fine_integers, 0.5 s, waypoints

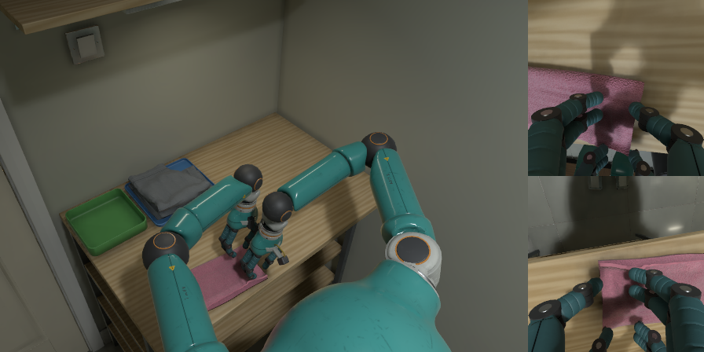R 398 -94 844, 7 14 -99, 3 99 14, 30, tips 0 -24 146, 12 23 146, -12 23 147. L 485 -90 847, -5 16 -99, -4 -99 -15, 30, tips 0 24 145, 12 -23 147, -12 -23 147. Base. Camera -142 356 1820, 57 -47 -67, -61 -79 4
39834,-9436,84420,468,30651,2153,2997,0,-2428,14572,1151,2286,14630,-1152,2272,14652,48531,-9029,84705,-29850,495,850,2997,0,2405,14548,1151,-2283,14658,-1152,-2320,14689,0,0,0

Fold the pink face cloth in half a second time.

39848,-9432,84291,1130,30663,2243,2959,0,-2432,14567,1152,2298,14624,-1151,2284,14647,48425,-9625,84418,-29810,1214,826,2958,0,2410,14542,1152,-2295,14652,-1152,-2332,14683,-7,0,0
